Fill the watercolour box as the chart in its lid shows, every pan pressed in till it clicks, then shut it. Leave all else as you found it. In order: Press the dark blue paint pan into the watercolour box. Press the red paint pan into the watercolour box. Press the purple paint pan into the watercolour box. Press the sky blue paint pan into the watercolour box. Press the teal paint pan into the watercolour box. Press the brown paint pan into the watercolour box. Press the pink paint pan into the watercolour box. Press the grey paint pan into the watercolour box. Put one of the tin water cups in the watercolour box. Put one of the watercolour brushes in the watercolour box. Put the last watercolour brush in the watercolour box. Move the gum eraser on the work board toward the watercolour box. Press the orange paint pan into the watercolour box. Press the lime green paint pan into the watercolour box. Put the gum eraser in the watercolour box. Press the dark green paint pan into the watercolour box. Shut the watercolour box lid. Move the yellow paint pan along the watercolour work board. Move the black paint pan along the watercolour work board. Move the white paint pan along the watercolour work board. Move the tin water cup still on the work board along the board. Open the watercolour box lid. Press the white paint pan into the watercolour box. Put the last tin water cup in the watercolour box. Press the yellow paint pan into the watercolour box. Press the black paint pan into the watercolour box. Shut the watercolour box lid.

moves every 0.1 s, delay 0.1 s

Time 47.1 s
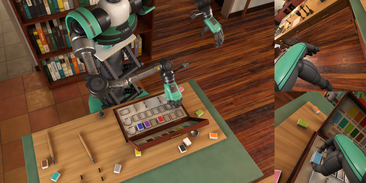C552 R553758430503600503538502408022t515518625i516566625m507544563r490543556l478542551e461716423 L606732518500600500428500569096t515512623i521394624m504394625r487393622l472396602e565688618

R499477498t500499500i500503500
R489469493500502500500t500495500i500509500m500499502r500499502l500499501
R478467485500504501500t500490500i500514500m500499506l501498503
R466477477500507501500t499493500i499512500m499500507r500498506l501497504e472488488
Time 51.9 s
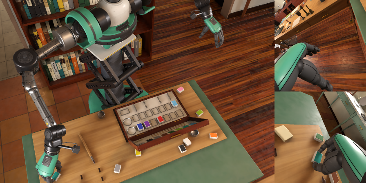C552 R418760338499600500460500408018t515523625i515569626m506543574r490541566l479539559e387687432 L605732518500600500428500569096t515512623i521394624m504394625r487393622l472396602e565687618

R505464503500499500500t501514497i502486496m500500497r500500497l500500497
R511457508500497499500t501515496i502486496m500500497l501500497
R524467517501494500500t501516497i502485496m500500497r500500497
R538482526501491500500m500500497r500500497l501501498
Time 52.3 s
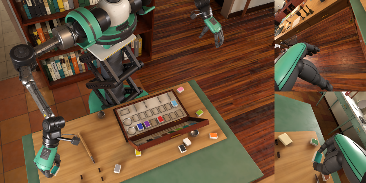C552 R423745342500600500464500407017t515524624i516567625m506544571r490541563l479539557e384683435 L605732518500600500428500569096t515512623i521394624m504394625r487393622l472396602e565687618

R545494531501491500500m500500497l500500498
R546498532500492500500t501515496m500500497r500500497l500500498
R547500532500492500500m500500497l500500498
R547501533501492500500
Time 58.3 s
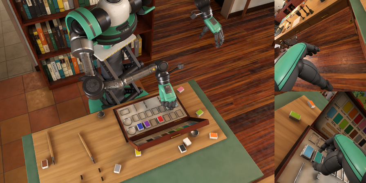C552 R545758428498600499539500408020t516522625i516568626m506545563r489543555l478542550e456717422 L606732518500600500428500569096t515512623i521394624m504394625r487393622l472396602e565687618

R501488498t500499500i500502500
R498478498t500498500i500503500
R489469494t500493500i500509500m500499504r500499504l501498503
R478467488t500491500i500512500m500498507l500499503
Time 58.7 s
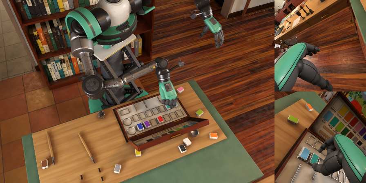C552 R543750426498600498539499408024t516519625i516572625m506544563r489542556l478542551e454714420 L606732518500600500428500569096t515512623i521394624m504394625r487393622l472396602e565687618

R465477481500501500500m500499509r500498507l501497505e465486488
R454490476t499496500r500499504l501499505
R449498474t499499500m500501505l500500503
R449500474501501500500r500500502l500500503
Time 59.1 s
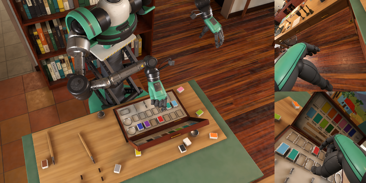C552 R526744417499600498538499408036t515511625i516581626m506543572r490541562l478540557e436710416 L605732518500600500428500569096t515512623i521394624m504394625r487393622l472396602e565687618

R450500474r500500502l501499502
R450499473l501499502
R449499473r500500502
R449500473l500500501
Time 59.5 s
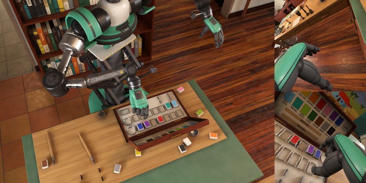C552 R505744406499600499537499407036t515512625i516581626m506544574r490541564l479539559e411702419 L606732518500600500428500569096t515512623i521394624m504394625r487393622l472396602e565687618

R449500474500501500500r500500502
R450499474
R450499473
R450499473500501500500
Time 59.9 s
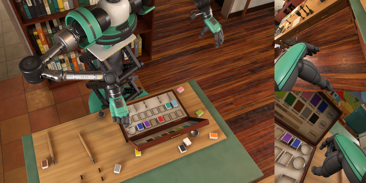C552 R484744395499600499537499407036t515512625i516581626m506544574r490540566l478539560e390688430 L605732518500600500428500569096t515512623i521394624m504394625r487393622l472396602e565687618

R449500474e469469532
R449500474e474474532
R449499473e479478530
R449499473501501500500
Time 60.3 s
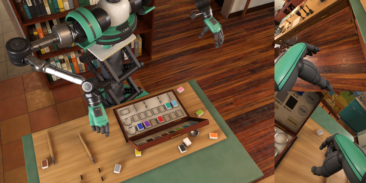C552 R463744383499600499536499407036t515512625i516581626m506544574r490541566l478539560e379676443 L605732518500600500428500569096t515512623i521394624m504394625r487393622l472396602e565687618

R449499474 L500500500
R449500474
R449500474500501500500
R450500474
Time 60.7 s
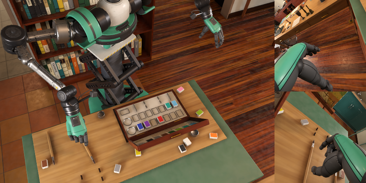C552 R442744372499600500535500406036t515512625i516581626m506544574r490541566l478539560e375670452 L605732518500600500428500569096t515512623i521394624m504394625r487393622l472396602e565687618

R450500474
R449499474e496502507
R449500474500501500500
R451502474
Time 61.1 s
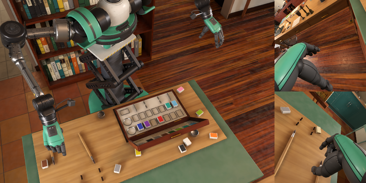C552 R420744361500600500534500406036t515512625i516581626m506544574r490541566l478539560e373670454 L605732518500600500428500569096t515512623i521394624m504394625r487393622l472396602e565687618

R454511475
R459520479
R474525487
R488523494
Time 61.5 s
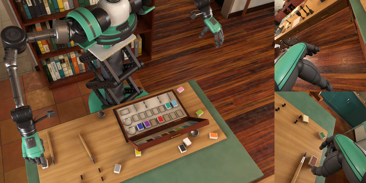C552 R404751352500600500533500406036t515512625i516581626m506544574r490541566l478539560e374675451 L605732518500600500428500569096t515512623i521394624m504394625r487393622l472396602e565687618

R497514499
hold
R501500501500501500500
hold
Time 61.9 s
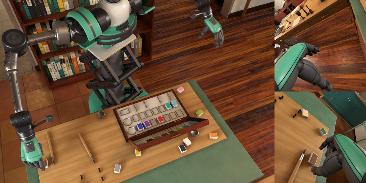C552 R403755352500600500533500406036t515512625i516581626m506544574r490541566l478539560e374676450 L606732518500600500428500569096t515512623i521394624m504394625r487393622l472396602e565687618

R500500500
R500501500t500503500i499497500
R499505500t500505500i499495500
R499509501
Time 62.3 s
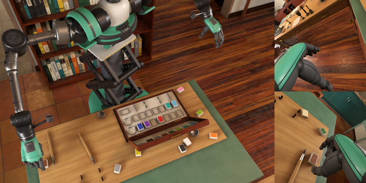C552 R403756352500600500533500405033t515514625i515579626m506544574r490541566l478539560e374676450 L605732518500600500428500569096t515512623i521394624m504394625r487393622l472396602e565687618

R500512501t500504500i500495500
R500513500t500504500i500494500
R500511500t500504500i500494500
R500506500t500504500i500494500
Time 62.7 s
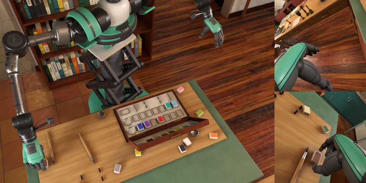C552 R403761352500600500533500405025t515519625i515573626m506544574r490541566l478539560e375677448 L605732518500600500428500569096t515512623i521394624m504394625r487393622l472396602e565687618

R500503500t500505500i500494500
Rt500505500i500494500
Rt500505500i500494500
R499498500t500503499i500496499
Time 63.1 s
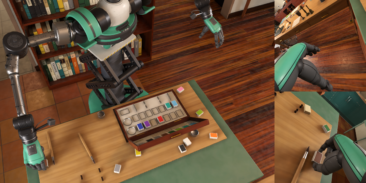C552 R403762352500600500533500405019t515522625i515568626m506544574r490541566l478539560e375677448 L605732518500600500428500569096t515512623i521394624m504394625r487393622l472396602e565687618

R499489500t501509498i502491497m500500498r500500498l501500498
R501478501t501514496i502486495m500500497r500500497
R506465503t501515496i502485496l501500497
R514459508t501515496m500500497r500500497l501500497
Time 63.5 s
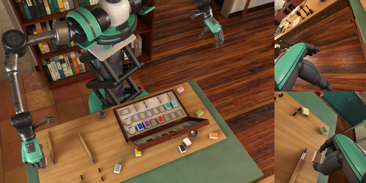C552 R404753352500600500533500405017t515523624i515567625m506544571r490540564l479539558e374675451 L605732518500600500428500569096t515512623i521394624m504394625r487393622l472396602e565687618

R528467516t501515497m500500497r500500497
R542483523500499500500m500500497l501500498e498488509
R549494526m500500497r500500497l500500498
R550498527
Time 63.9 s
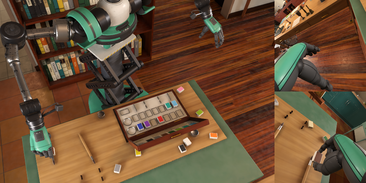C552 R419744361500600499533499406017t515523624i515567625m506544568r490540561l479539555e373669455 L605732518500600500428500569096t515512623i521394624m504394625r487393622l472396602e565687618

R550501528501499500500m500500497r500501497l500500498
R550501528
R550500527501499499500m500500497r500501498l500501498
R550500527500499499500
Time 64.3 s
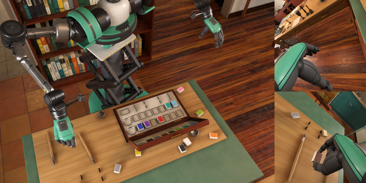C552 R440744373499600500534500406017t515523624i515567625m507544565r490541558l479539553e375668453 L605732518500600500428500569096t515512623i521394624m504394625r487393622l472396602e565687618

R550500527
R550500528500499500500m500501499r500501499l500501499
R550500528501499500500
R550500528501499499500
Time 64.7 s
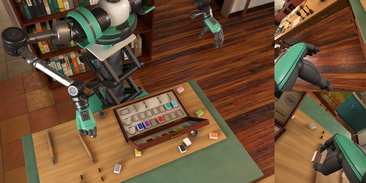C552 R461744385500600500536500407018t515523624i515567625m507545563r490542557l478541551e378673445 L605732518500600500428500569096t515512623i521394624m504394625r487393622l472396602e565687618

R550500527501499499500r500501499l500501499
R550500528
R550500528500499500500
R550500528
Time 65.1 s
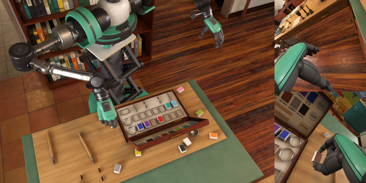C552 R482744396500600501537500407018t515523624i515567625m507545563r490543556l478542551e388685432 L605732518500600500428500569096t515512623i521394624m504394625r487393622l472396602e565687618

R550500528500499500500
R550500528500498500500e549538474
R550500528e553532477
R549503527500499500500
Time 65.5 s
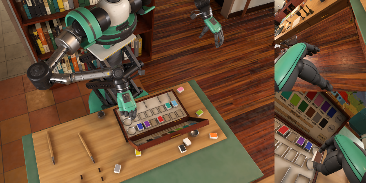C552 R503744408500600500538500408018t515523624i515567625m507545563r490543556l478542550e408701420 L605732518500600500428500569096t515512623i521394624m504394625r487393622l472396602e565687618

R546512526
R540521523500499500500
R525526515
R510523506
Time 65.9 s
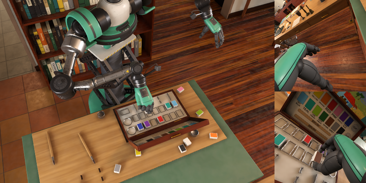C552 R519752417500600501539501408018t515523624i515567625m507545563r490543556l478542550e426712418 L606732518500600500428500569096t515512623i521394624m504394625r487393622l472396602e565688618

R501514501
hold
hold
R500500500
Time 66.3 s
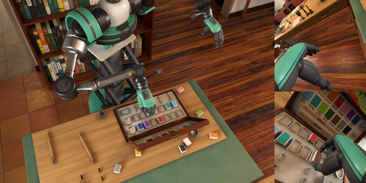C552 R519755418500600501539501408018t515523624i515567625m507545563r490543556l478542550e426713418 L605732518500600500428500569096t515512623i521394624m504394625r487393622l472396602e565688618

hold
R501502500
R502503500499500500500
R501504500
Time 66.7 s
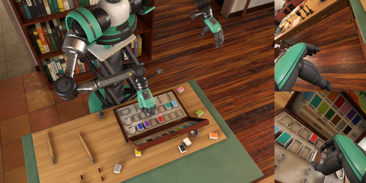C552 R520756418500600500540500408018t515523624i515567625m507545563r490543556l478542550e427714418 L605732518500600500428500569096t515512623i521394624m504394625r487393622l472396602e565688618

R500504500
R500504500
R500504500
hold
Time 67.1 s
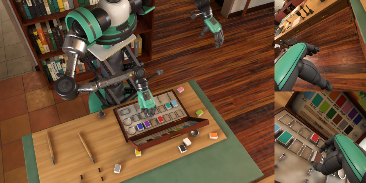C552 R520758418500600500539500408018t515523624i515567625m507545563r490543556l478542550e427714419 L605732518500600500428500569096t515512623i521394624m504394625r487393622l472396602e565688618

hold
hold
R500500500t501520495i503480494
R500501500t502521494i504479493
R500503500t502523494i504478493
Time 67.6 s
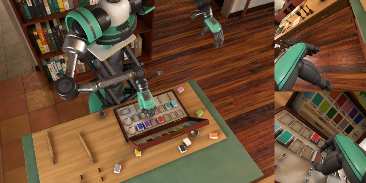C552 R520758417500600500539500408017t515523624i515567625m507545563r490543556l478542550e427714419 L605732518500600500428500569096t515512623i521394624m504394625r487393622l472396602e565688618

R500505500
R500507500
R500509500
R500512500
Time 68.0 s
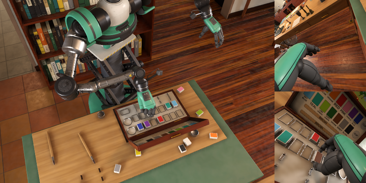C552 R520759417501600499539499408017t514524624i516566625m507545563r490543556l478542550e427715419 L605732518500600500428500569096t515512623i521394624m504394625r487393622l472396602e565687618

R500514500
R501501499500500500500
R500501499501500501500
R501502499
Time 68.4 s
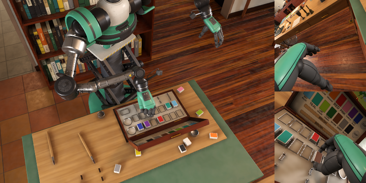C552 R520759417501600499539499408017t514523624i516566625m507545563r490543556l478542550e427715419 L605732518500600500428500569096t515512623i521394624m504394625r487393622l472396602e565688618

hold
hold
hold
R500502500t502522494i502479493
R500500501500499500500t501511498i501490498
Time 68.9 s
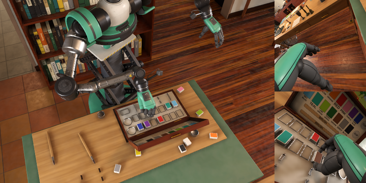C552 R520758417500600500539500408017t514523624i515566625m507545563r490543556l478542550e427715419 L605732518500600500428500569096t515512623i521394624m504394625r487393622l472396602e565688618

R500498500t500499500i501500500
R500498499i501501500
R501496498t500498500i501501500
R501488499t500498500i500502500
